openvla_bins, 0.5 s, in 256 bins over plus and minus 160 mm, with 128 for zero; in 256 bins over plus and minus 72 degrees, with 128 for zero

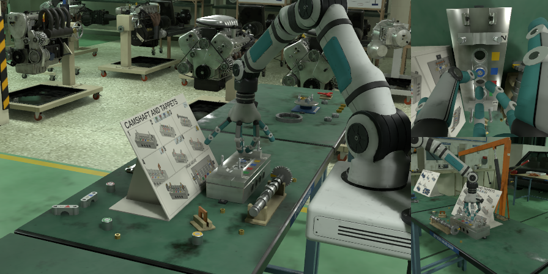R 120 32 1831, -3 96 28, 23 28 -93, 23, tips 0 -20 147, 110 -36 132, 11 16 146, -12 16 147, -110 -36 132. Base. Camera 674, 3 -96 -29

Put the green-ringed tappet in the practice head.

126 57 84 131 135 133 68 128 124 128 128 128 129 131 131 128 125 131 128 128 128 129 128 128 128
